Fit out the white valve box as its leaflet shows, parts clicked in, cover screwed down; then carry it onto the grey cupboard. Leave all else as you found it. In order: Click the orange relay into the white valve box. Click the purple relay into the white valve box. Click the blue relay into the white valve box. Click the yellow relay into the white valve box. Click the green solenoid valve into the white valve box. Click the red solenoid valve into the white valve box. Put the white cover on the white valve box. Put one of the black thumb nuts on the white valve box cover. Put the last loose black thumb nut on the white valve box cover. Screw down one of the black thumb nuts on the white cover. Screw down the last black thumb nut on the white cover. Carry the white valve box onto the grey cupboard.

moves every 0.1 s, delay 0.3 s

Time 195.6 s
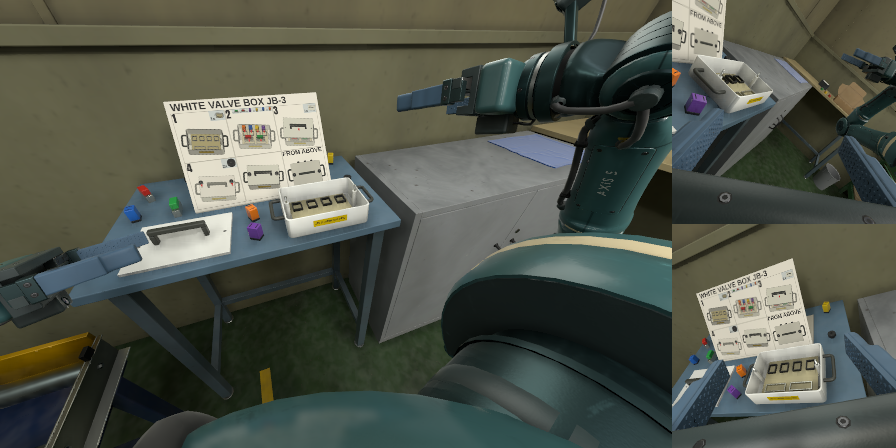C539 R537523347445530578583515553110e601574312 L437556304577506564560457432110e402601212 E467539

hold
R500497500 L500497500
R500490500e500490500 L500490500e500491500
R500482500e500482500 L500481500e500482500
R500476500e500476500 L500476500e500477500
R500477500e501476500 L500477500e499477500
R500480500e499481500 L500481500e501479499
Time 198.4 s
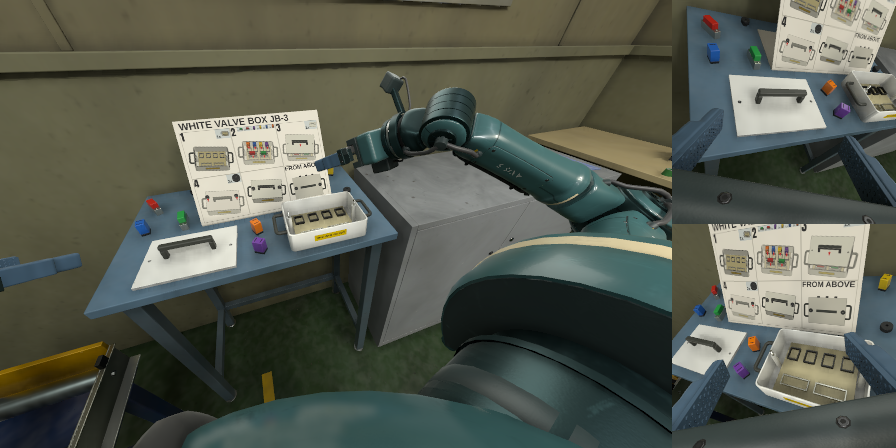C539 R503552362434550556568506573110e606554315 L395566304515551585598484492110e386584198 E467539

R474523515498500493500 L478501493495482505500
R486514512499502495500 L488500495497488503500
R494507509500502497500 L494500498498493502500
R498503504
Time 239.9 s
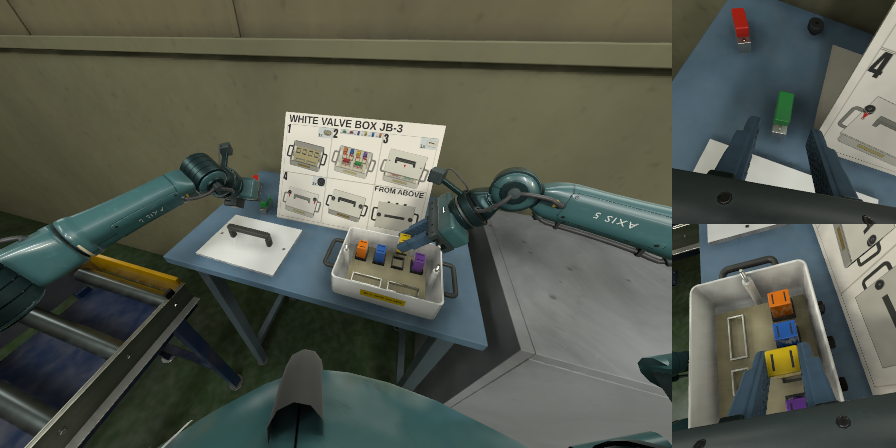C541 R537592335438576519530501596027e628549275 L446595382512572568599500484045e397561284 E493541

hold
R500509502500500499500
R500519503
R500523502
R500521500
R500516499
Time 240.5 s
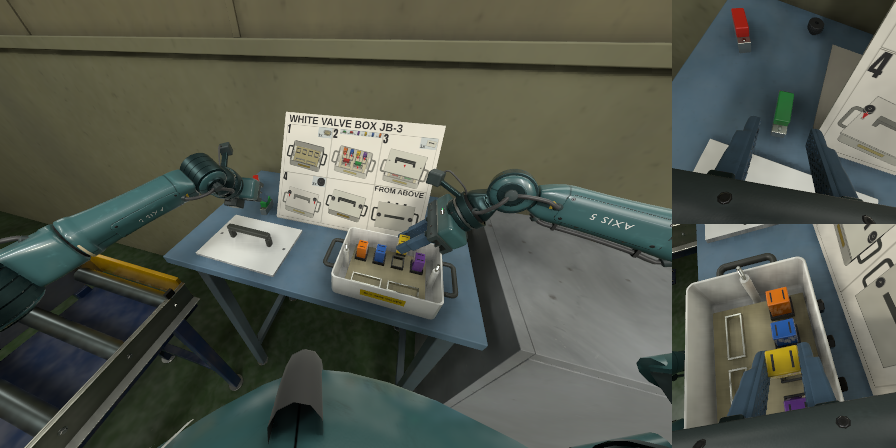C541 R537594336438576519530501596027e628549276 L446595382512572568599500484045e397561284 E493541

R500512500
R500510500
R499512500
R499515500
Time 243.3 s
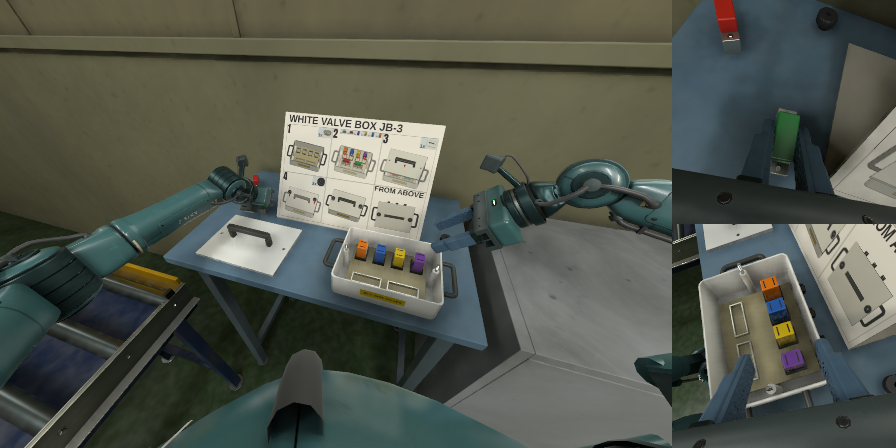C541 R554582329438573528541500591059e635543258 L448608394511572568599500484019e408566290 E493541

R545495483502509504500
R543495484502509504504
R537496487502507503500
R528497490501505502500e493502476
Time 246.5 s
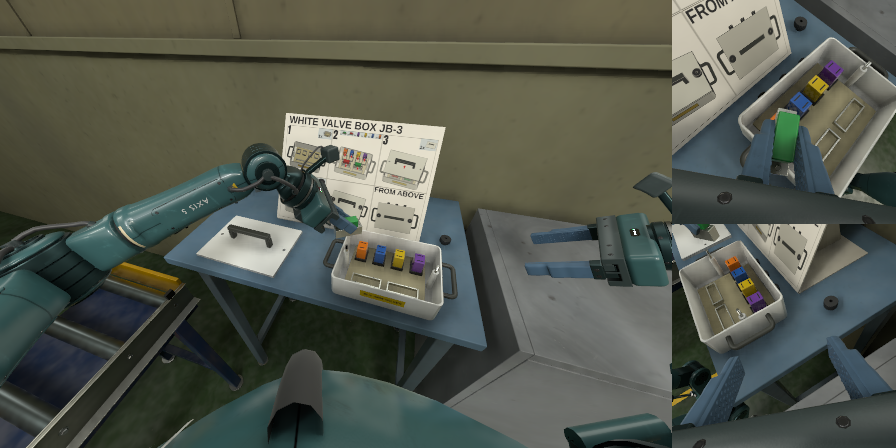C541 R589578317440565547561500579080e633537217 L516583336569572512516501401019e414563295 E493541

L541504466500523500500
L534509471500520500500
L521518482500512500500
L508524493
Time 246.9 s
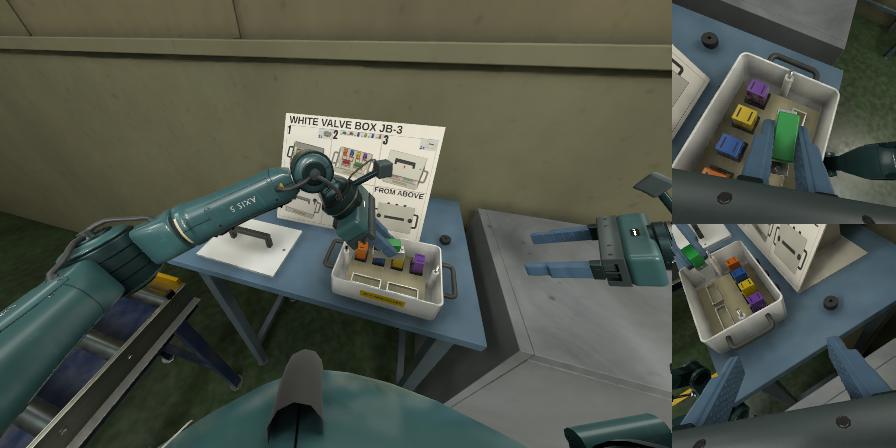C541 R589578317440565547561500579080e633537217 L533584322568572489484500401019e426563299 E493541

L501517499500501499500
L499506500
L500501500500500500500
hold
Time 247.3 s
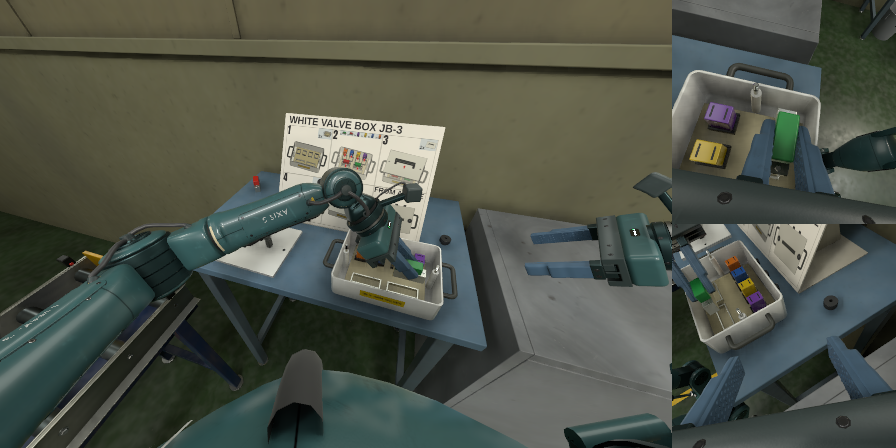C541 R589578317440565547561500579080e633537217 L541592315566572479469500405019e436567300 E493541

hold
hold
L500509501
L501518502
L501523501
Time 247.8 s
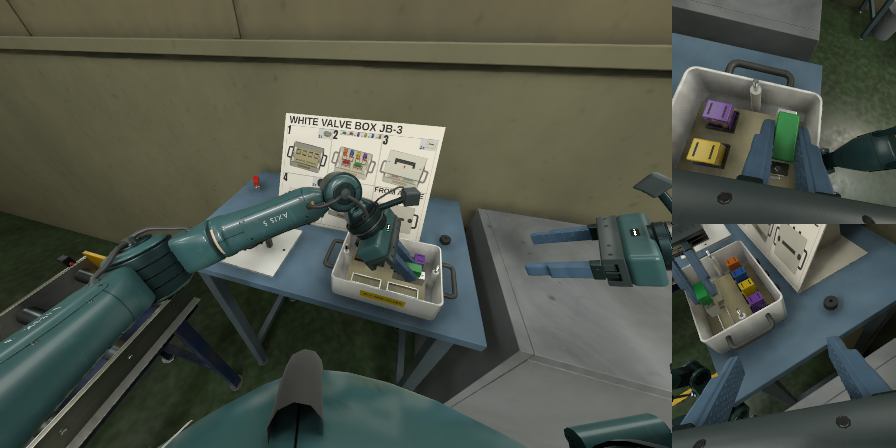C541 R589578317440565547561500579080e633537217 L541592315566572478469500405019e436568299 E493541

L500521500
L499517500
L500512500
L500510500
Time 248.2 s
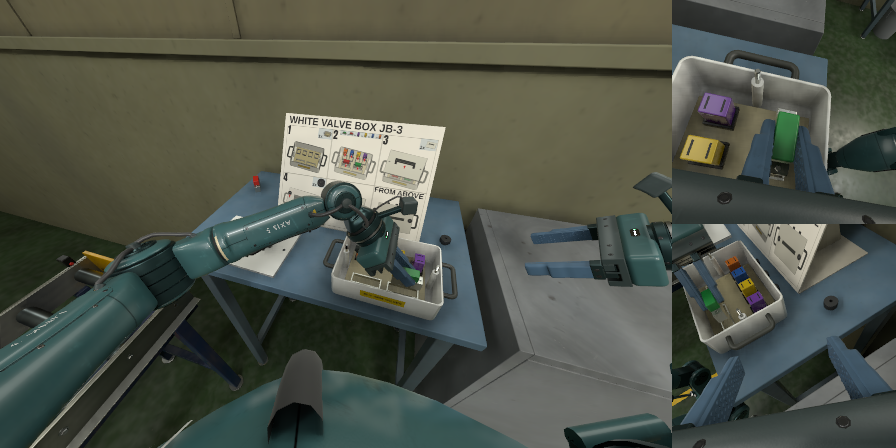C541 R589578317440565547561500579080e633537217 L541598316566572478469500405019e436571298 E493541

L501511500
L501515500
L501517500
L501514500
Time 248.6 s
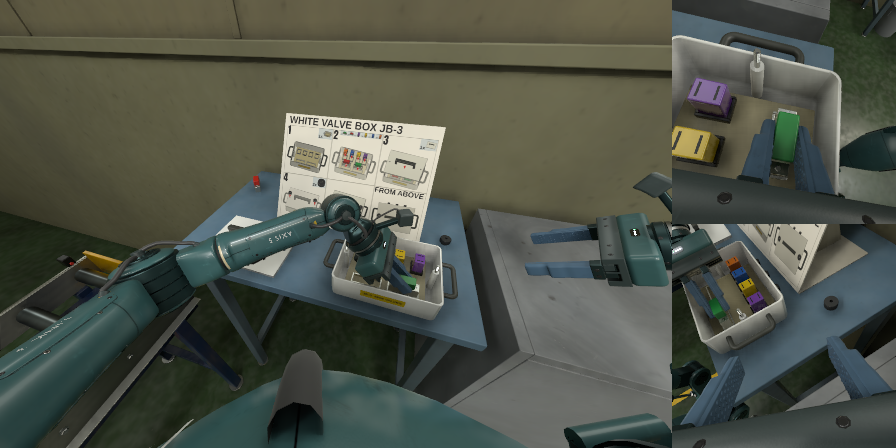C541 R589578317440565547561500579080e633537217 L541604316567572478469500405019e436573297 E493541

hold
L500511500500499502500
hold
hold
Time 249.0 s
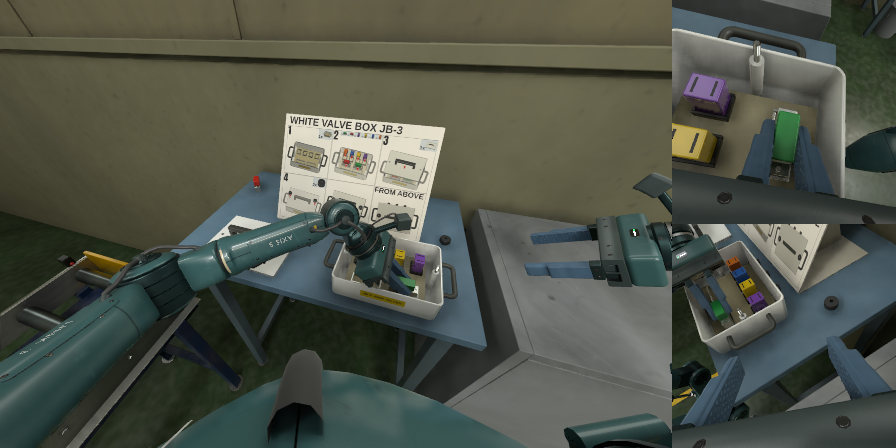C541 R589578317440564547561500579080e633538217 L541606316567571478469500405019e436575297 E493541

L501504500
L501499500
L501498500
R500500500 L501498500500500501515
L500498500500500500509
hold
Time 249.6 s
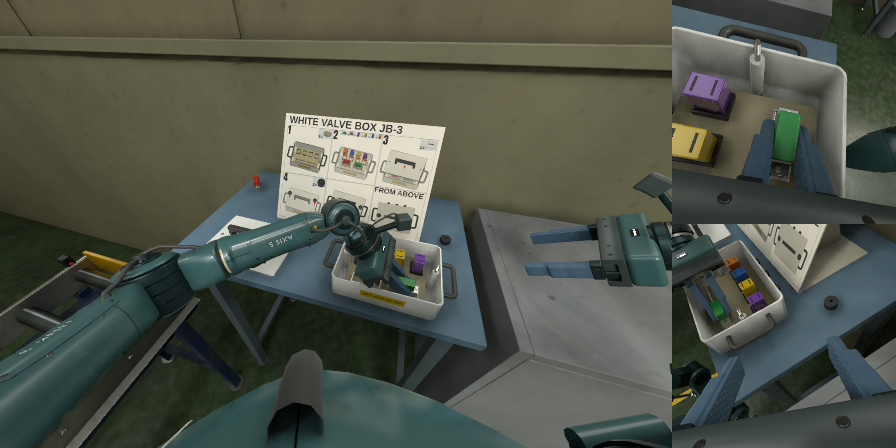C541 R589578317440565547561500579080e633537217 L541606316567571478469500405019e436574296 E493541

hold
hold
hold
L500499500
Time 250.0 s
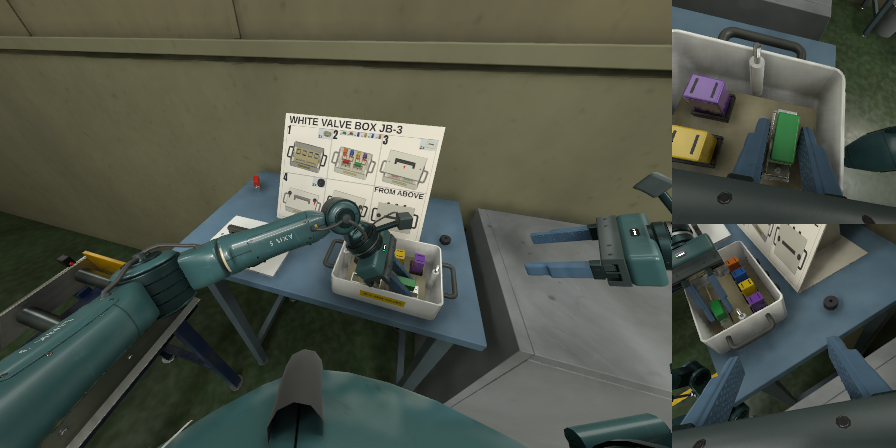C541 R589578317440565547561500579080e633538217 L541605316566572478469500405028e436574297 E493541

L500490500
L501479500
L501467500
L501461500
L500464500
L500472500
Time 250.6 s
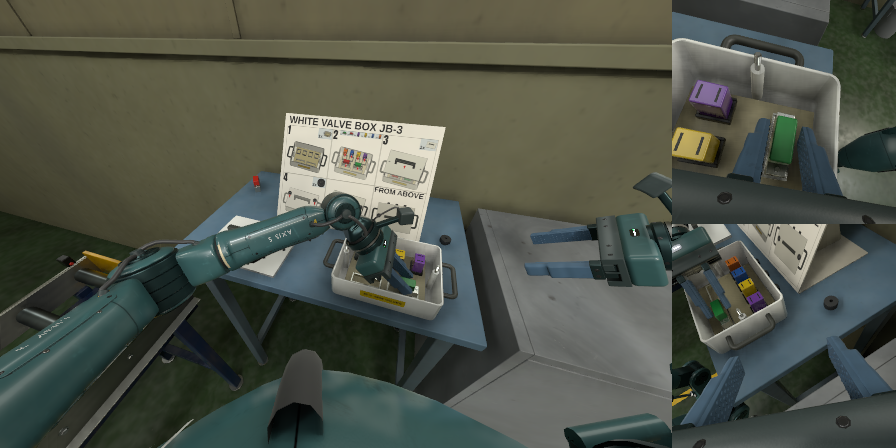C541 R589578317440565547561500579080e633537217 L541601316566572478469500405028e436572298 E493541

L500485500
hold
L500500500
hold
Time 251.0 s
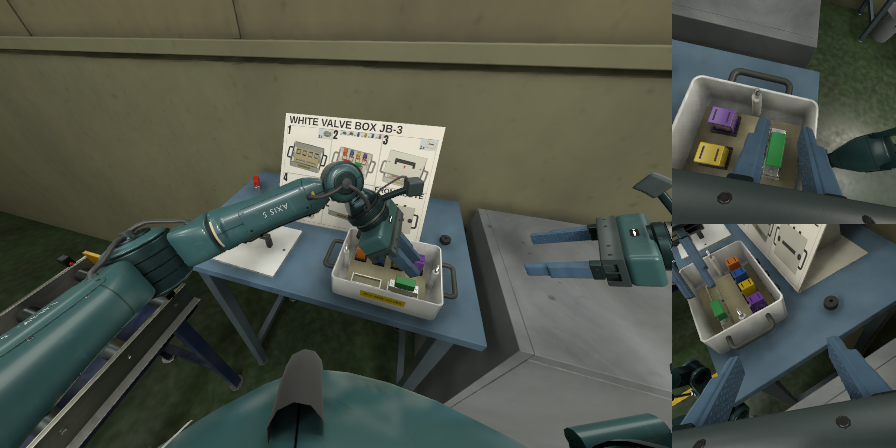C541 R589578317440565547561500579080e633538217 L541587316566572478469500405028e437565300 E493541

hold
B500503496
B501507489
B502513481
B503518473
B503522466
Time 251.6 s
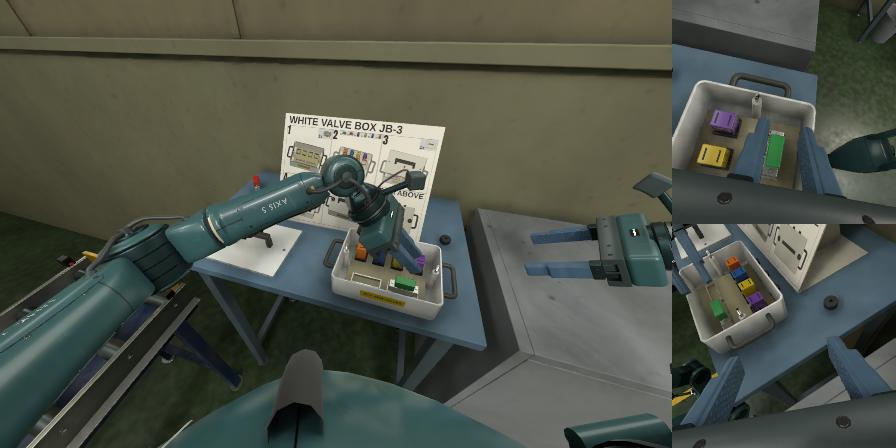C541 R589578317440564547561500579080e632537216 L541586316566572478469500405028e436564301 E493541

B504526460
B505530455
B506533450
B507535446
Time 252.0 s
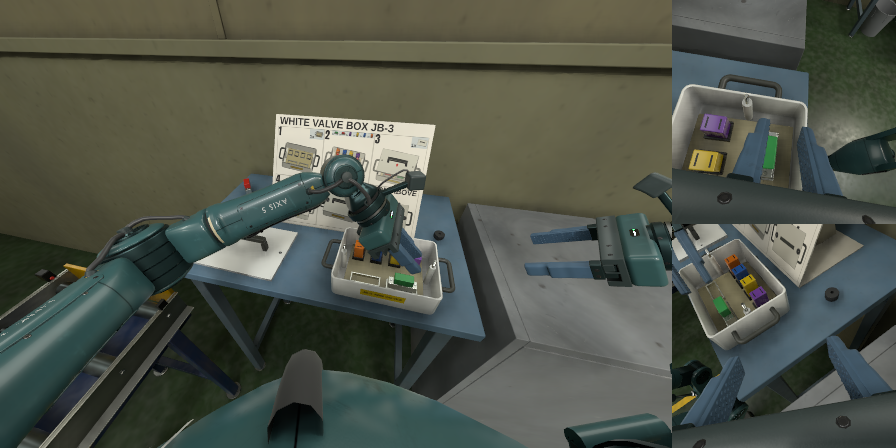C541 R589578317440564547561500579080e631537215 L541586316566572478469500405028e437564301 E493541

B507536443
B507537442
B507538442
B507537443
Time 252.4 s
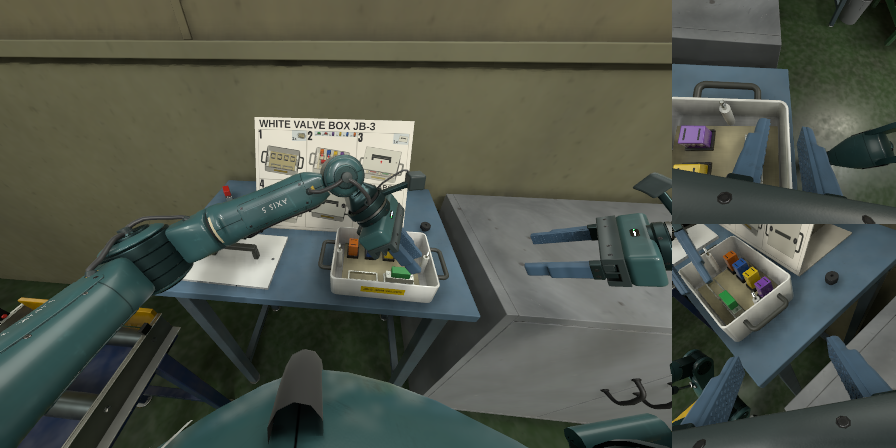C541 R589578317440564547561500579080e633538217 L541586316566572478469500405028e437564301 E493541

B507536444
B506534447
B505531452
B505527458
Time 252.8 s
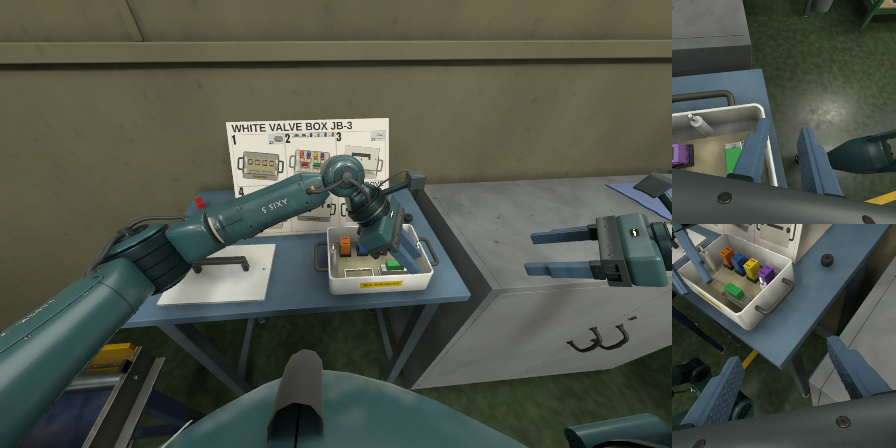C541 R589578317440564547561500579080e633538217 L541586316566572478469500405028e437564301 E493541

B504524463
B503520470
B502515477
B502509485
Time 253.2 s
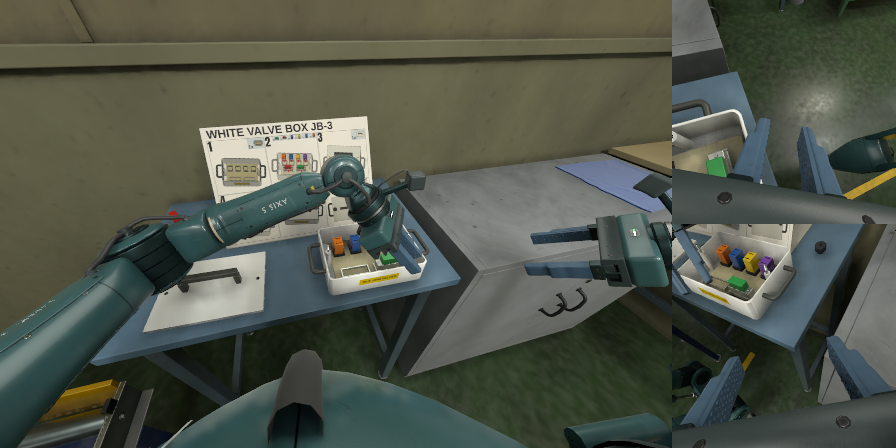C541 R589578317440564547561500579080e633538217 L541586316566572478469500405028e437564301 E493541

B501504493
hold
hold
L487500503500497500505
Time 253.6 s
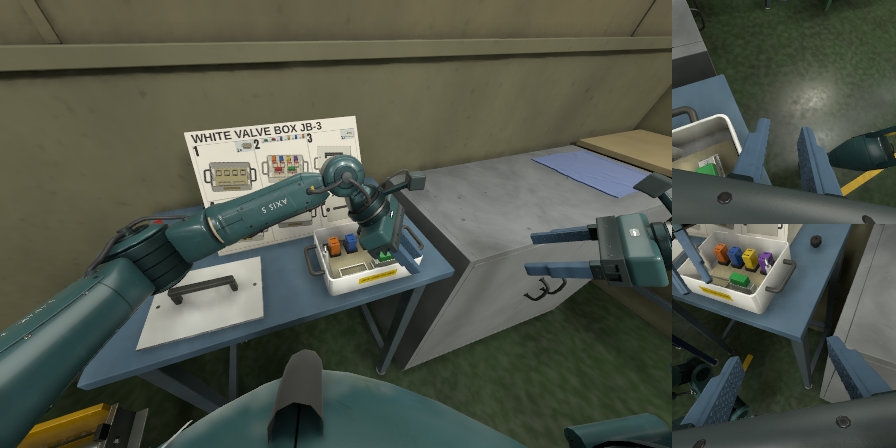C541 R589578317440565547561500579080e633538217 L541586316566572478469500405028e437564301 E493541

L472501507500494500500
L457502510500491500500
L450502511500490500500
L447502512500489500500
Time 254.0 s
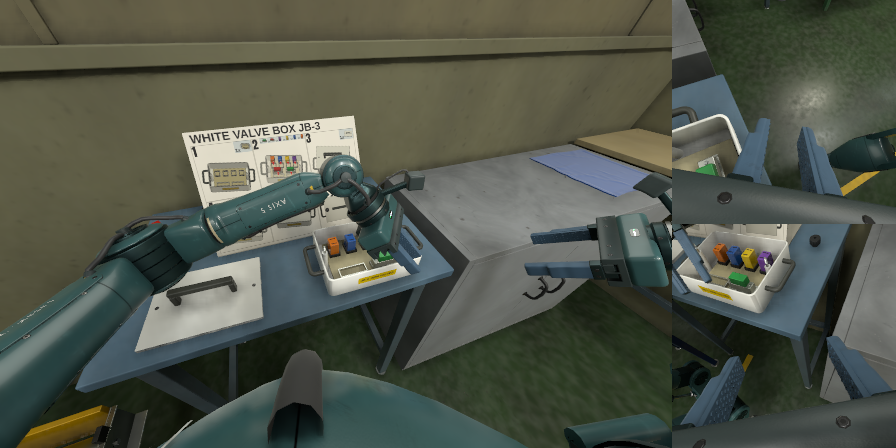C541 R589578317440564547561500579080e632538217 L539586316566572479470500404031e435564300 E493541

L446502513500489500505
L446503512500489500500
L446502512500489500500
L446502513500489500500
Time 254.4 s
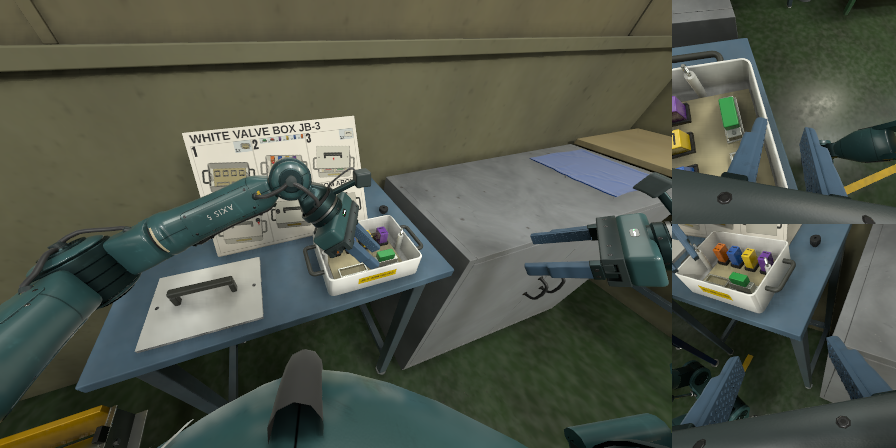C541 R589578317440564547561500579080e633538217 L517587321569572491487500401037e411566292 E493541

L446502513500489500505
L446503512499490500500
L445503512499490500503
L445503513500489501500
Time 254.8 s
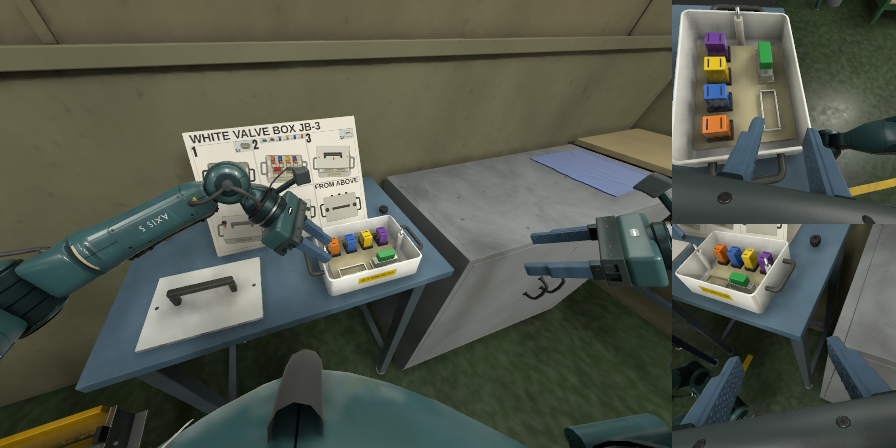C541 R589578317440564547561500579080e633538217 L494587327570571503503500400042e395566280 E493541

L446503513500489501500
L445503513500489500500
L445503512500489500505
L445503512500489500500
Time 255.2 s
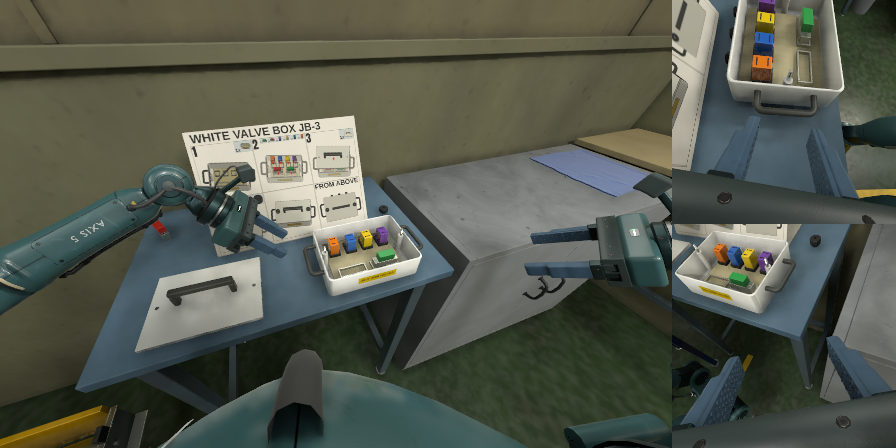C541 R589578317440564547561500579080e633538217 L473589331569572512517500401046e386565270 E493541

L445503513500490500500
L445504513500490500500
L445503513500489501505
L445503513500488501500
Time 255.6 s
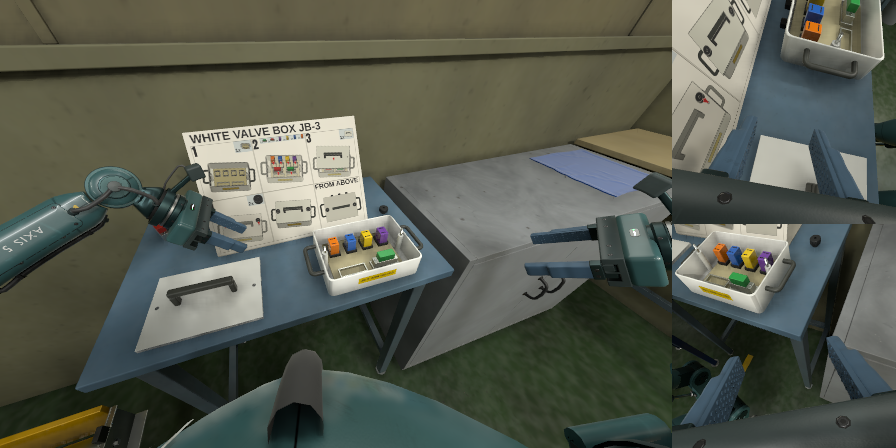C541 R589578317440564547561500579080e633538217 L450590336566572523533500406051e378562259 E493541

L445503513500488500503
L445503513500489500500
L445504513500489500503
L445503513500488500500
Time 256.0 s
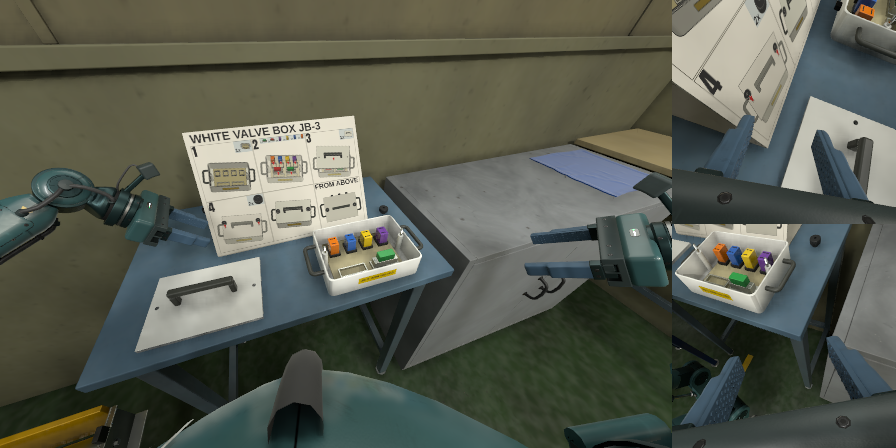C541 R589578317440564547561500579080e633538217 L427591342561572533547500412056e374560251 E493541

L445503513500488501500
L445503513500488501500
L447503513500488500504e502497506
L454502511500490500500e502496509
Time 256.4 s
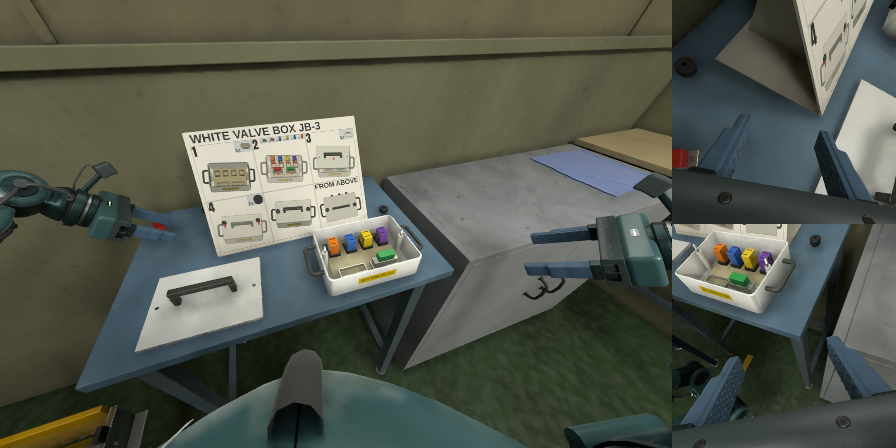C541 R589578317440565547561500579080e633537217 L403592347556571543561499421062e373559249 E493541

L463501509500492501500
L478501506500495501500
hold
L499501500
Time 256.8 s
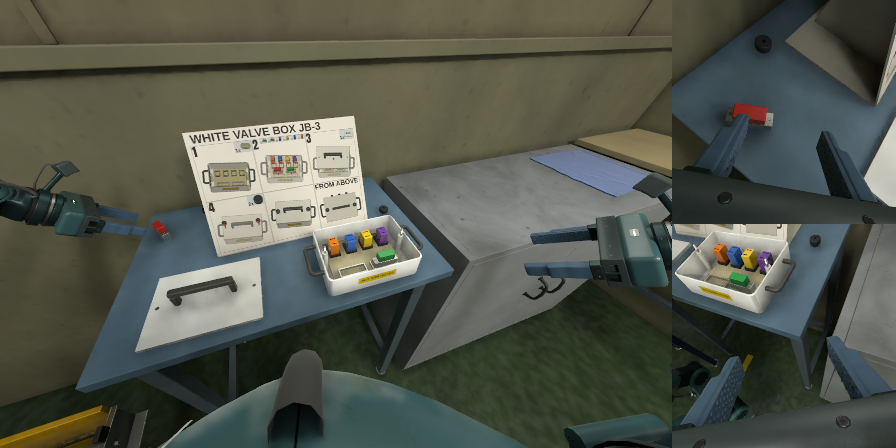C541 R589578317440565547561500579080e633537217 L381594353548572551573499432066e374558252 E493541

hold
L500500500
hold
hold
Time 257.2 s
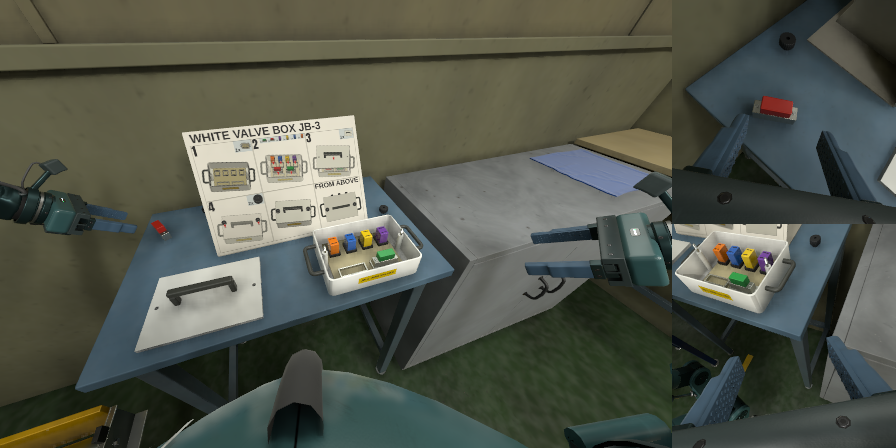C541 R589578317440565547561500579080e633537217 L375594354545572553576500435066e374558254 E493541

hold
L503507506500499500496
L506514513500499500492
L509519518500498500500
L510520519
L510519516
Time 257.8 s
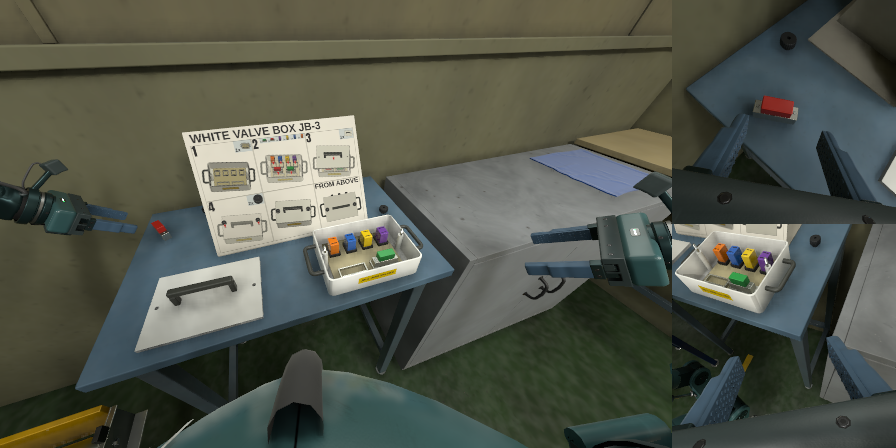C541 R589578317440564547561500579080e633538217 L376596356545572553577500436061e376559256 E493541

L509516513
L506511508
L503506505
L501502502
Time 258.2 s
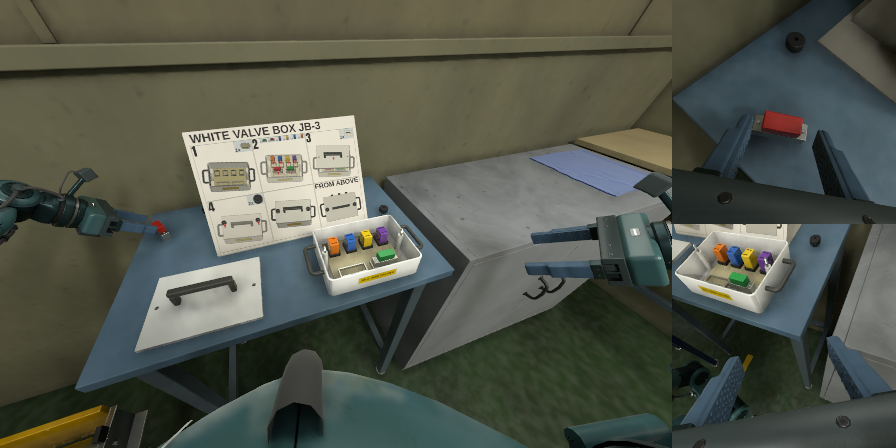C541 R589578317440565547561500579080e633537217 L380603362544572554577500437058e379562261 E493541

hold
hold
L500500500500500500471
hold
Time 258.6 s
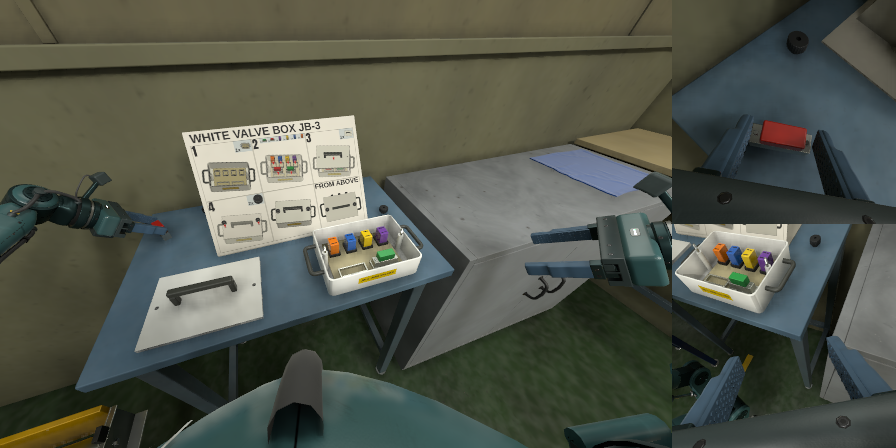C541 R589578317440565547561500579080e633537217 L382606365544572554578500437058e380563263 E493541

hold
hold
hold
hold
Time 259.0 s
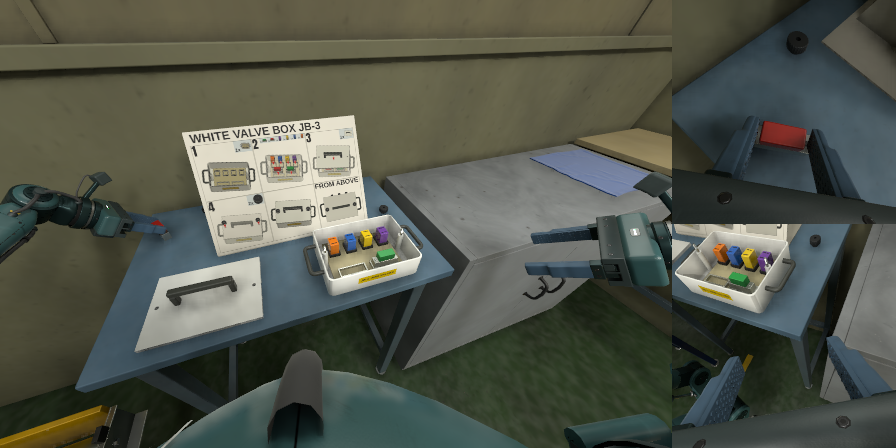C541 R589578317440565547561500579080e633537217 L382606365544572554578500437043e380563263 E493541

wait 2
L500488500
L500474500
L500459499
L503451498500499500500
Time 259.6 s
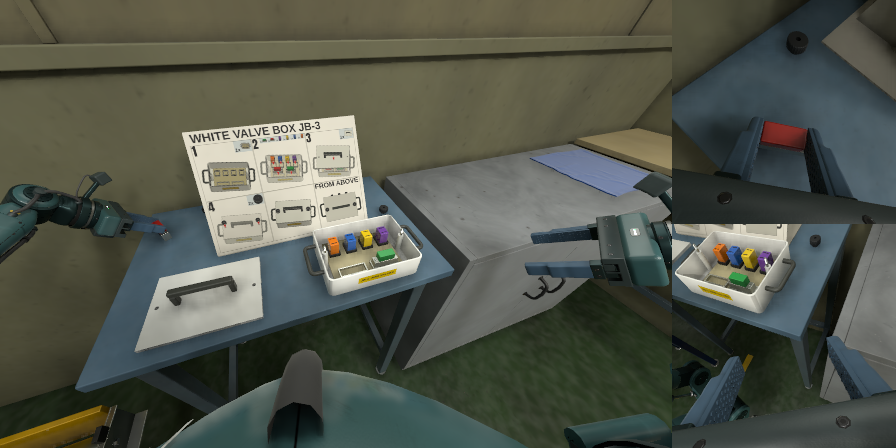C541 R589578317440565547561500579080e633537217 L382606365544572554578500437039e380563263 E493541

L514452495500496500500
L529461490500493500500
L541477485500490500500
L548490482500488499500
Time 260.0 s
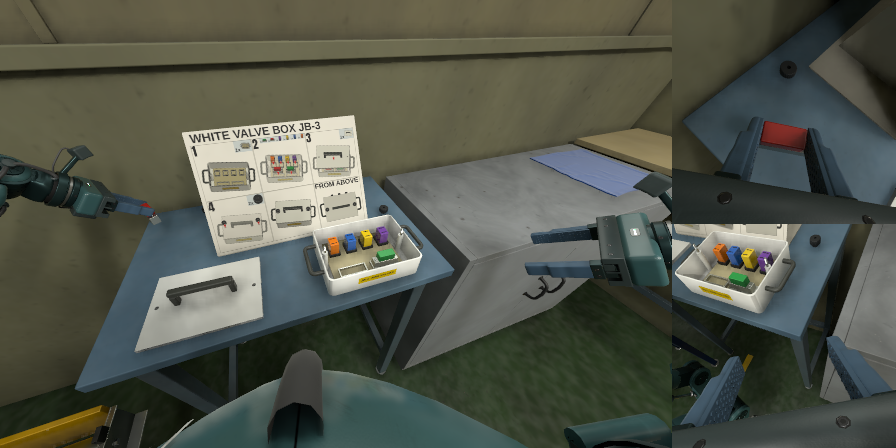C541 R589578317440565547561500579080e633537217 L383588364543572555578500438039e378557262 E493541

L552497481500487499500
L553498481500487499500
L553498482500488499500
L553499482500488499500
